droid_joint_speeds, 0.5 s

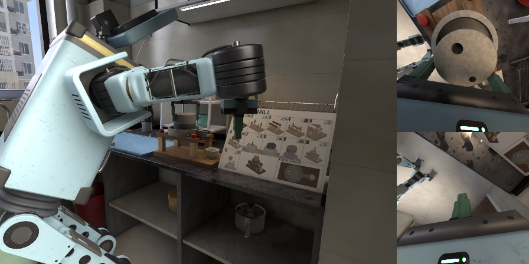R joints 141 71 -104 118 -81 93 -11, 433 -354 201, 1 -1 -100, 85 -52 1, 0. L joints 127 22 -89 91 97 -93 -43, 524 73 203, 0 0 -100, 93 -38 0, 110. Torso joints 374. Base. Camera -155 -873 363, 62 76 -19, 78 -63 1

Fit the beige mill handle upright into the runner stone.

[0.00, 0.00, 0.00, 0.00, 0.00, 0.00, 0.00, 1.00, 0.04, -0.04, 0.03, -0.01, 0.04, -0.04, 0.04, 0.00, 0.000, 0.000, 0.000, 0.000]
